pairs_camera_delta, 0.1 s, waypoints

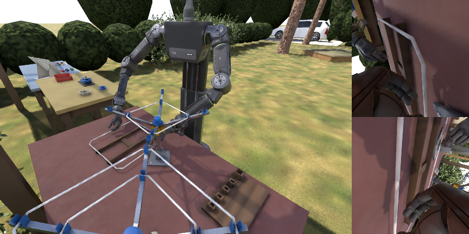R -414 70 1033, -59 77 -24, 76 42 -49, 22, tips 13 22 105, 20 57 105, 6 57 106, -8 34 56, -18 33 50. L -125 151 905, -49 81 -31, 77 24 -59, 22, tips 13 -22 104, 20 -56 105, 5 -57 105, -8 -34 56, -18 -33 50. Base. Camera 641, 1 -86 -52

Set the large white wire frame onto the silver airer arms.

R: position x=-16 y=+24 z=-8 rotation rx=+0.3 ry=-0.6 rz=-0.4 grip=+1 thumb thumb_x=+0 thumb_y=+0 thumb_z=-1 index index_x=+0 index_y=-1 index_z=+0 middle middle_x=+0 middle_y=+1 middle_z=-1 ring ring_x=+0 ring_y=+0 ring_z=-1 little little_x=+1 little_y=+0 little_z=+0 | L: position x=-14 y=+23 z=-10 rotation rx=-0.1 ry=+0.0 rz=+0.0 grip=+1 thumb thumb_x=+0 thumb_y=+0 thumb_z=+0 index index_x=+0 index_y=+0 index_z=+0 middle middle_x=+0 middle_y=+0 middle_z=-1 ring ring_x=+0 ring_y=+0 ring_z=-1 little little_x=+0 little_y=-1 little_z=-1 | base forward=+0 left=+0 turn_left=+0.0
